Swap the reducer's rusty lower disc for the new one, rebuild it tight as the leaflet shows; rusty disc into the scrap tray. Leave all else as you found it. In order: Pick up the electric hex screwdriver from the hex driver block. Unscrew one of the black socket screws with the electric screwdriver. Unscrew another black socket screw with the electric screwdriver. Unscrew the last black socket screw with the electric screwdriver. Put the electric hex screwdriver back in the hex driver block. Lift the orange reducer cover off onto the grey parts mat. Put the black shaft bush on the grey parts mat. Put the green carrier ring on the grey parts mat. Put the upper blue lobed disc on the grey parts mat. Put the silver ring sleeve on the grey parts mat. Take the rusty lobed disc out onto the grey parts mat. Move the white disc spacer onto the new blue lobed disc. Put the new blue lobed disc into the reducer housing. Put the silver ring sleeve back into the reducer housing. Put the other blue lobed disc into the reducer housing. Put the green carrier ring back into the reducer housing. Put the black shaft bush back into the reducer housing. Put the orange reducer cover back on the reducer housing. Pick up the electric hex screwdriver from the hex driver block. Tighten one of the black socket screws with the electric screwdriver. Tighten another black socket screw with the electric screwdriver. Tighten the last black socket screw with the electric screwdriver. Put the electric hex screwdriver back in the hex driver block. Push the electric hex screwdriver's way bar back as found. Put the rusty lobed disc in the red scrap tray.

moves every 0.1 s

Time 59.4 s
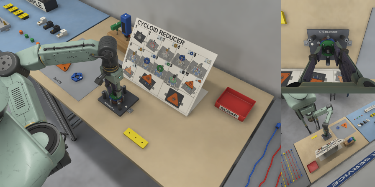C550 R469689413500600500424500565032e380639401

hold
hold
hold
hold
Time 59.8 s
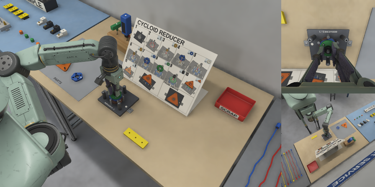C550 R469689413500600500424500565020e380639401

hold
hold
hold
R500495500
R500489500
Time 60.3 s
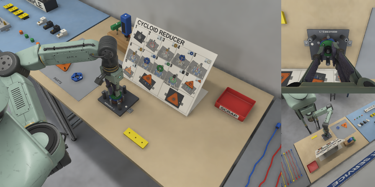C550 R469689413500600500424500565020e380639401

R500482500
R499477502
R491477508e496491493
R481480516e489495491
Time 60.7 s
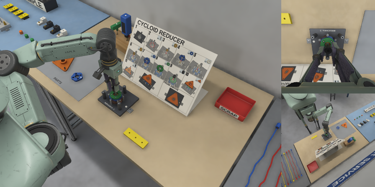C550 R468680414500600500424500565020e380636399

R471486525e482502490
R465493531e480507490
R460498535e478511489
R460501534e481511490
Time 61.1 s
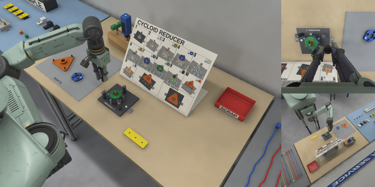C550 R456676424500600500424500565020e372638395

R461508533e482514492
R464517531e484514493
R471530525e485516494
R480537517e488507492
